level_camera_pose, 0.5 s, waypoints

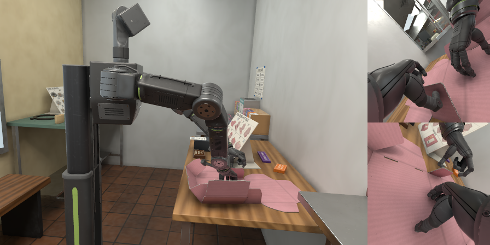R 207 489 1050, 1 100 1, 58 -2 81, 69, tips 11 -3 104, 18 78 106, 4 79 105, -11 81 102, -23 81 90. L 290 436 1148, 28 88 -38, -53 47 70, 30, tips 19 -10 91, 13 -68 91, 5 -37 62, -8 -34 56, -18 -33 50. Base. Camera 503, 1 19 98, 100 -4 0
R552622512501600501558498581069t500500500i500500500m500500500r500500500l500500500 L572609537528588462447547570030t500500500i500500500m500500500r500500500l500500500 B500500500

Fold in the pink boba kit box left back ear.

R551625512502600502558497581068t502504501m499501501l500501499 L573611536518595475442531576030t494500499
